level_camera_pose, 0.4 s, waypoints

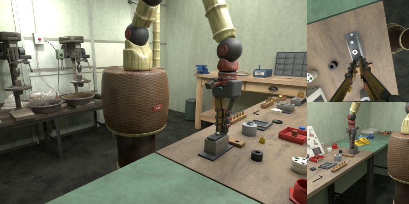R 259 269 713, 0 100 -1, -52 1 86, 8. Base. Camera 1174, 0 23 97, 100 1 0
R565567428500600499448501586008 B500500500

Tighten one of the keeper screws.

R565567427500600499537501593006 B501500500
